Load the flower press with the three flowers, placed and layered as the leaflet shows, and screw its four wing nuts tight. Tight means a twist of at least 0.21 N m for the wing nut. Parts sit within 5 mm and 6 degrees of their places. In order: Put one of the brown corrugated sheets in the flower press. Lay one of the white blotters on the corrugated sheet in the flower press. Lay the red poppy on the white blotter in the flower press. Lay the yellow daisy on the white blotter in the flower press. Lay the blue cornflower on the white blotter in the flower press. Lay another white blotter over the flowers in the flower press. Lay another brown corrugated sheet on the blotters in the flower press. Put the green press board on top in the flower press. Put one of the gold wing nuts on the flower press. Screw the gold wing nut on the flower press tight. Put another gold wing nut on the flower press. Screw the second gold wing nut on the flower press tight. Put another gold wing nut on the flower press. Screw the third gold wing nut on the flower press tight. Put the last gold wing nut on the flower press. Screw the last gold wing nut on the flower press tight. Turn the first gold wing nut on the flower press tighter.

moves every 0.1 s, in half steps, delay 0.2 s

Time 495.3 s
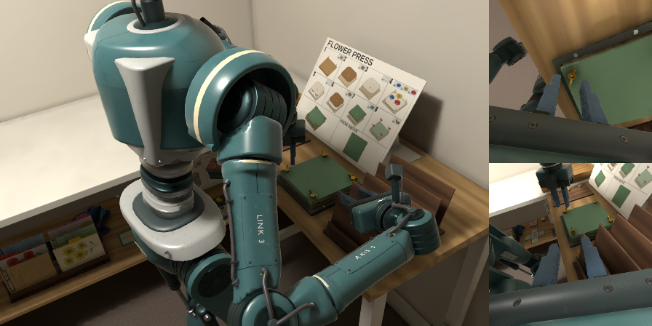C536 R537649421471538588595500532032e487628337 L507678492500600500599500489029e458605546

L500528500
L500516500
L500506500
hold
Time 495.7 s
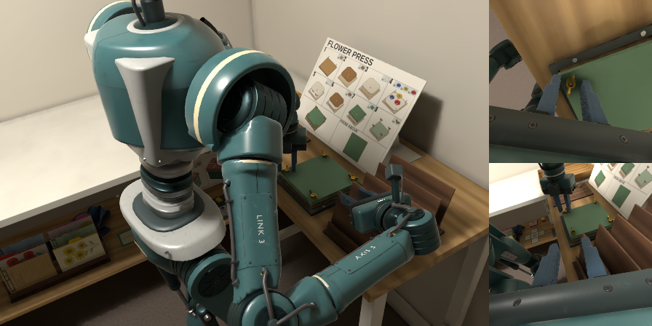C536 R537649421471538588595500532032e487628337 L508684493499600501599501488029e459608545

L500500500
L500500500500500500471
hold
hold
hold
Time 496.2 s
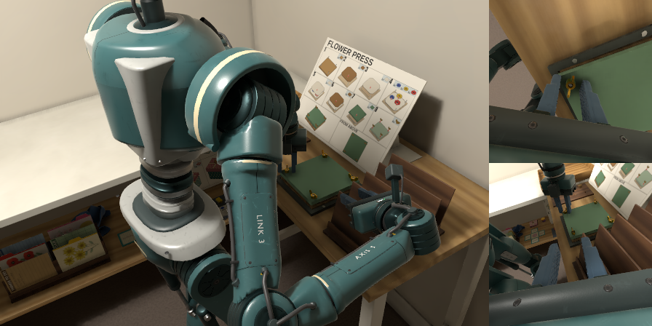C536 R537649421471538588595500532032e487628337 L508684493499600501599501488024e459608544

hold
hold
L500500500500508500500
L500500500500550500500
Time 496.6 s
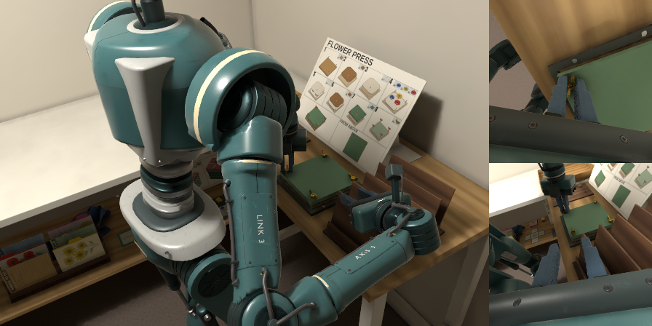C536 R537649421471538588595500532032e487628337 L508684493499600501599501488012e459608544

L500500500500592500500
L500500500498612501500e519470500
L500500500498614501500
L500500500500618500500
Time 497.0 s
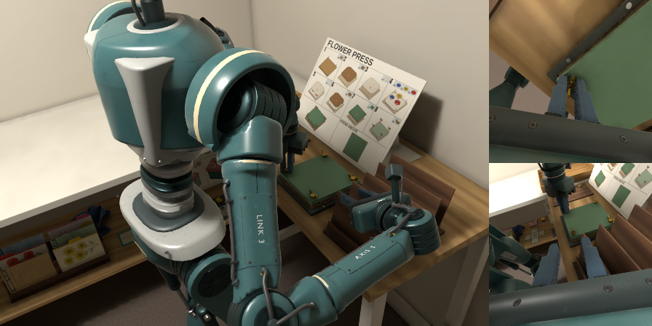C536 R537649421471538588595500532032e487628337 L508684493500600501583501445012e460606545

L499500498500618500500
L499500498500616500500e516468499
L500500500497616499500
L500500500498618501500
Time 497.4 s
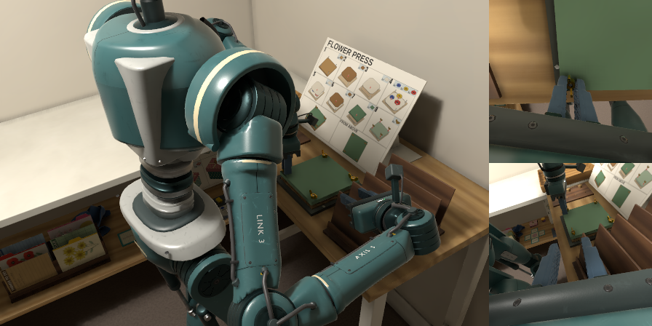C536 R537649421471538588595500532032e487628337 L508684493499600501511501401012e463600544

L499500498500618500500
L499500498500618500500
L499500498498608501500e515476493
L499500498498570501500
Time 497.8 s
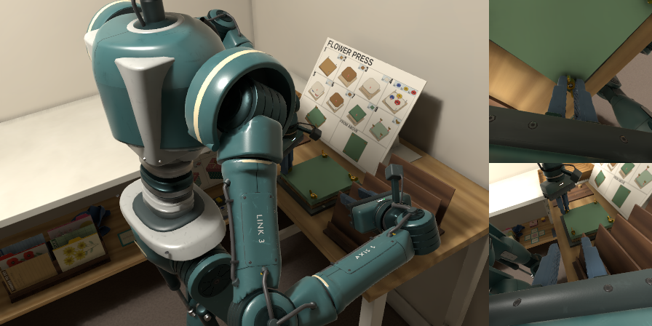C536 R537649421471538588595500532032e487628337 L508684493500600502431501427012e467594544

hold
hold
hold
L499500498498550501500
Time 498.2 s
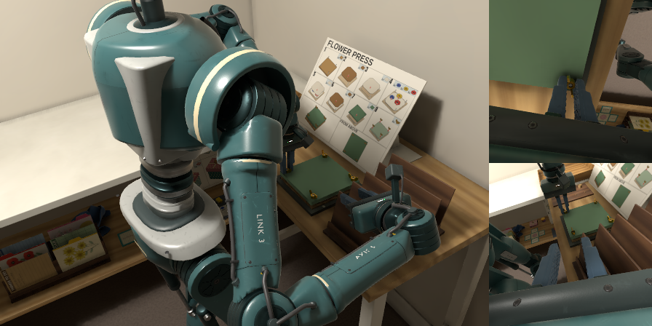C536 R537649421471538588595500532032e487628337 L508684493500600501408500460012e468591543

L499500498498588501500
L499500498498566501500
hold
L499500498500508500500
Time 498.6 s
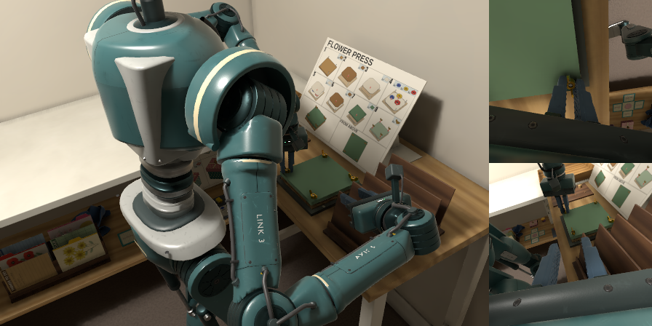C536 R537649421471538588595500532032e487628337 L508684493500600501400500496012e469589543

hold
hold
L498500497498550501500
L498500497498588501500
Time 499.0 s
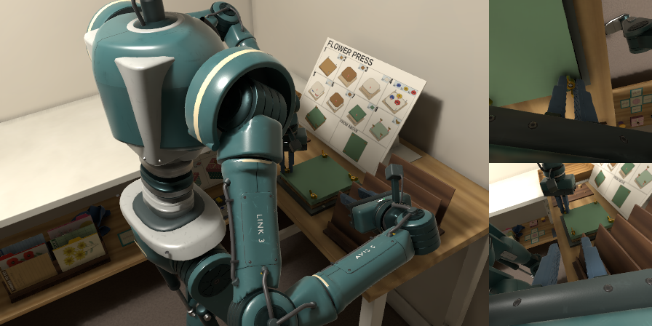C536 R537649421471538588595500532032e487628337 L508684493500600501400500501012e470589542

L498500497498568501500
L498500497498528501500
hold
hold
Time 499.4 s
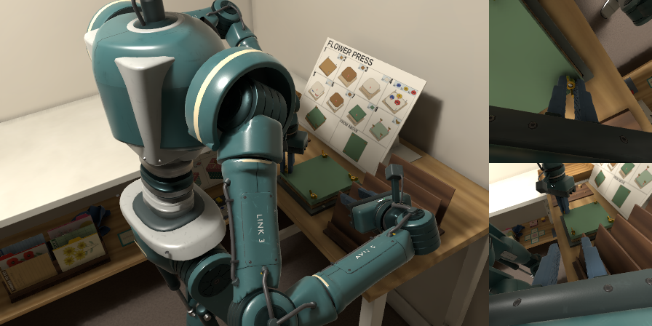C536 R537649421471538588595500532032e487628337 L508684493500600501408499540012e471587542

L498500497498550501500e509484495
L498500497498590501500
L498500497498570501500
hold
